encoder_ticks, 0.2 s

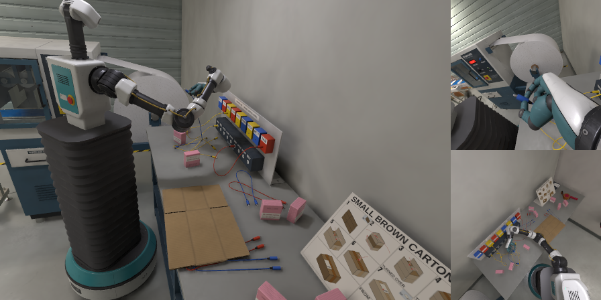R joints 38 53 92 123 -104 18, 404 -287 369, -57 64 -51, 75 66 -1, 0, tips 19 35 106, 19 55 109, 6 44 65, -10 40 58, -21 39 54. Torso joints 435. Base. Camera -700 -1125 764, 79 40 -47, 50 -86 9
2478,2650,3096,3450,865,2247,0,19,35,106,19,55,109,6,44,65,-10,40,58,-21,39,54,435,0,0,2048

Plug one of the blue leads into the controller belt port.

2547,2665,3093,3498,865,2355,0,22,60,88,26,28,86,6,44,65,-10,41,58,-20,38,54,435,0,0,2048
